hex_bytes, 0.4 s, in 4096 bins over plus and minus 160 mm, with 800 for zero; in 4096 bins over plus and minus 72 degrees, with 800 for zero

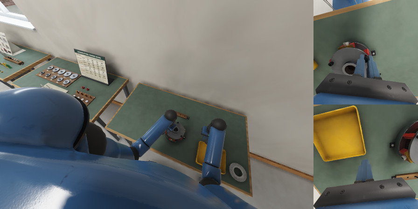R 353 776 248, 0 100 0, -93 0 38, 0. L 85 782 312, 0 100 0, -69 -1 72, 12. Base. Camera 1759, 0 82 58, 100 0 0

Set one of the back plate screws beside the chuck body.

699D077BC8007FF695D9D9549EE6FC808806738FFF800800800
